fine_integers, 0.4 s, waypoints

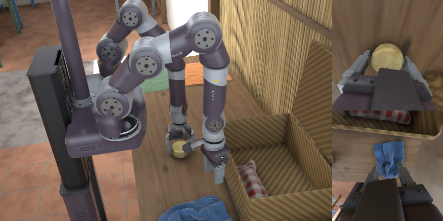R 343 -235 194, 0 0 -100, 24 -97 0, 56. L 288 126 21, -1 0 -100, 100 -1 -1, 94. Base. Camera 120 -1064 1011, 8 83 -54, 99 -15 -8
34311,-23520,19443,31173,3860,11,5590,28822,12576,2140,-22306,-22069,138,9372,0,0,0

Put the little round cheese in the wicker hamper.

34325,-23517,19440,31174,3860,9,5590,28768,12594,2208,-22295,-22059,149,8757,1,-1,-2
